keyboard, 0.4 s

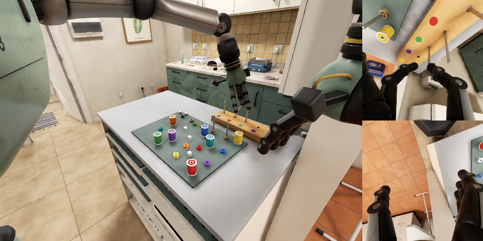R 184 178 160, 0 100 0, -44 0 90, 126, tips 0 -75 145, 23 74 147, 0 74 147, -23 74 147. L 249 283 640, 33 93 -15, 32 4 95, 17, tips 0 18 145, 23 -100 131, 0 -17 147, -23 -101 131. Base. Camera 422, -3 49 87, 100 5 0

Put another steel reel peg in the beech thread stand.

R> a1 w1 L> a89 f3 s22 i1 index 0 -1 0
